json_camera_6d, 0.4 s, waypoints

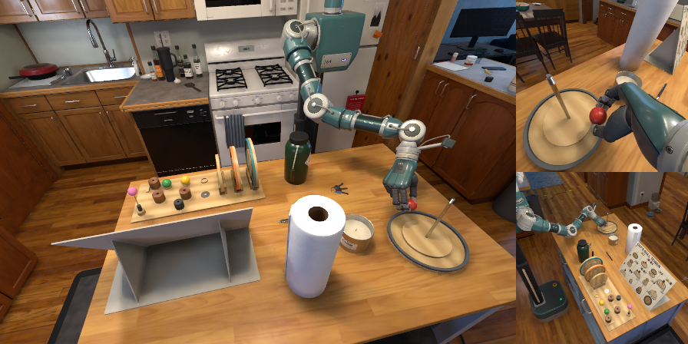R 468 101 731, 33 90 29, -80 43 -42, 31, tips 15 20 125, 24 66 126, 7 64 126, -10 42 56, -22 42 51. Base. Camera 667, -4 -77 -64
{"arm": {"position": [0.468, 0.101, 0.731], "rotation": [0.502, 0.095, -0.859, -0.797, 0.435, -0.418], "gripper": 0.031, "thumb": [0.015, 0.020, 0.125], "index": [0.024, 0.066, 0.126], "middle": [0.007, 0.064, 0.126], "ring": [-0.010, 0.042, 0.056], "little": [-0.022, 0.042, 0.051]}, "base": [0.000, 0.000, 0.000]}

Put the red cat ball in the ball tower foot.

{"arm": {"position": [0.485, 0.128, 0.773], "rotation": [0.567, 0.029, -0.823, -0.733, 0.473, -0.488], "gripper": 0.016, "thumb": [0.015, 0.036, 0.122], "index": [0.023, 0.059, 0.124], "middle": [0.007, 0.056, 0.123], "ring": [-0.011, 0.042, 0.057], "little": [-0.021, 0.041, 0.051]}, "base": [0.000, 0.000, 0.000]}
